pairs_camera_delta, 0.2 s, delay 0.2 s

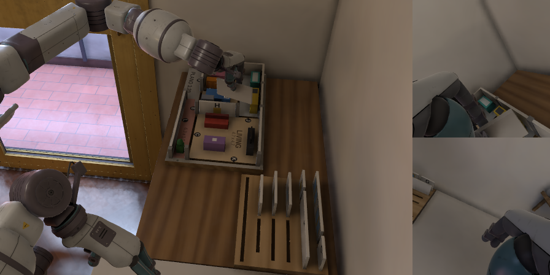R -166 272 859, 0 72 69, 93 26 -27, 119, tips 21 -14 152, 30 130 154, 6 130 155. L 98 -184 1455, 13 58 80, -46 75 -47, 3, tips 21 -46 153, 29 -69 154, 6 -70 154. Base. Camera 1042, 0 -72 -70

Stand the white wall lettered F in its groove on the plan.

R: position x=+0 y=+0 z=+0 | L: position x=-25 y=-67 z=+75 rotation rx=-1.2 ry=-10.0 rz=-9.4 grip=-3 thumb thumb_x=+2 thumb_y=-20 thumb_z=-7 index index_x=+0 index_y=+14 index_z=-6 middle middle_x=+1 middle_y=+6 middle_z=-3 | base forward=+0 left=+0 turn_left=+0.0
